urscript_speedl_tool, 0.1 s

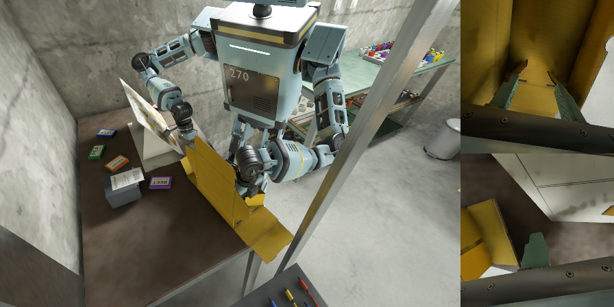R -168 690 712, 15 94 -30, -59 33 74, 0. L 56 636 428, -2 100 6, 78 -2 62, 62. Base. Camera 719, 1 69 72, 100 -2 0

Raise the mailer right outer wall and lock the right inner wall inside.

speedl(in_tool([-0.004, -0.129, 0.080, -0.28, -0.07, -0.03]), a=5) # right
rq_move(255) # right
speedl(in_tool([0.000, 0.000, 0.000, 0.00, 0.00, 0.00]), a=5) # left
rq_move(111) # left
set_base([0.000, 0.000, 0.00])
